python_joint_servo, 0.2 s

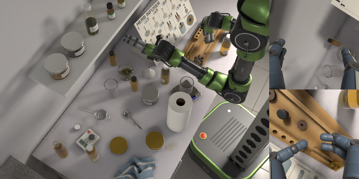R joints -25 -5 89 -35 -63 -117, 449 -113 57, -2 -1 -100, -88 47 1, 26, tips 0 -22 129, 12 20 130, -12 21 130. L joints 22 -10 122 21 -84 4, 550 334 305, 92 14 -36, -27 -43 -86, 126, tips 0 75 145, 12 -74 147, -12 -74 147. Torso joints 751. Base. Camera -200 951 1588, 39 -30 -87, -68 -74 -5
right.servo_j([-0.432, -0.086, 1.547, -0.615, -1.100, -2.036])
right.gripper.move(0.026)
right.move_thumb(0.000, -0.022, 0.129)
right.move_index(0.012, 0.020, 0.130)
right.move_middle(-0.012, 0.021, 0.130)
left.servo_j([0.381, -0.181, 2.122, 0.369, -1.463, 0.062])
left.gripper.move(0.126)
left.move_thumb(0.000, 0.075, 0.145)
left.move_index(0.012, -0.074, 0.147)
left.move_middle(-0.012, -0.074, 0.147)
torso.move(0.751)
base.move(0.000, 0.000, 0.000)

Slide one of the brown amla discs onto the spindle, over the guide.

right.servo_j([-0.386, -0.065, 1.504, -0.646, -1.117, -1.957])
right.gripper.move(0.025)
right.move_thumb(0.000, -0.021, 0.130)
